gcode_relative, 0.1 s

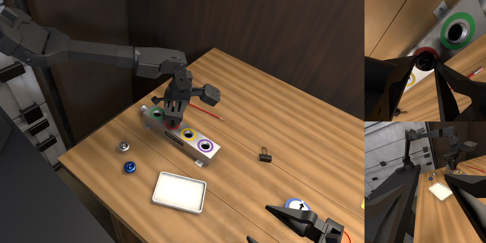R 341 -217 195, -6 99 -11, 100 6 -3, 66. L 496 125 53, 1 -1 -100, 81 58 0, 31. Camera 113 -192 610, 53 40 -74, 68 -73 9

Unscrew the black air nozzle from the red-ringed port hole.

T2 G91 G1 X0.4 Y0.5 Z0.0 A0.0 B0.0 C12.9 S26.2
